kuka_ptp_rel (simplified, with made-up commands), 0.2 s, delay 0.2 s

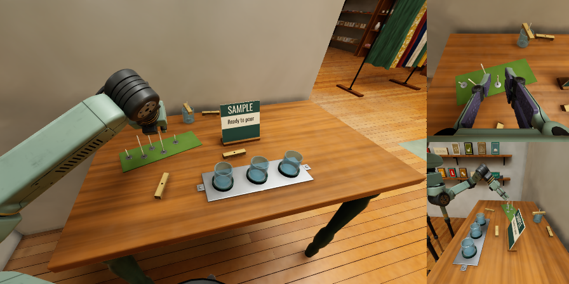R joints -76 96 60 126 104 85 -54, 727 89 981, 69 4 -72, 6 -100 0, 28. Torso joints 549. Base. Camera 241 -14 1290, 77 -13 -63, -17 -99 0

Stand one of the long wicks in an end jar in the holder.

PTP_REL {A1 0.29, A2 -0.46, A3 1.15, A4 -0.04, A5 1.09, A6 -0.56, A7 -0.14}
